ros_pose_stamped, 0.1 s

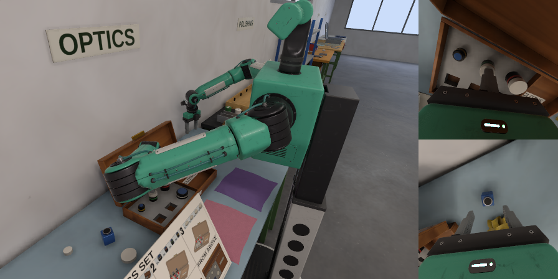R 552 -391 130, 1 0 -100, -34 -94 -1, 68. L 522 138 79, 0 0 -100, 14 -99 0, 0. Base. Camera 46 898 829, 25 -84 -48, -95 -32 6
right_pose: {position: {x: 0.5523, y: -0.3912, z: 0.1299}, orientation: {x: -0.985, y: 0.171, z: -0.004, w: 0.003}}
right_gripper: {position: 0.0678}
left_pose: {position: {x: 0.5219, y: 0.1381, z: 0.0787}, orientation: {x: 0.997, y: 0.072, z: -0.002, w: 0.002}}
left_gripper: {position: 0.0000}
base: {forward: 0.0000, left: 0.0000, turn_left: 0.000}

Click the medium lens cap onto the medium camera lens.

right_pose: {position: {x: 0.5528, y: -0.3911, z: 0.1300}, orientation: {x: -0.985, y: 0.171, z: -0.003, w: 0.003}}
left_pose: {position: {x: 0.5206, y: 0.1385, z: 0.0649}, orientation: {x: 0.997, y: 0.072, z: -0.003, w: 0.004}}
base: {forward: 0.0000, left: -0.0001, turn_left: 0.000}
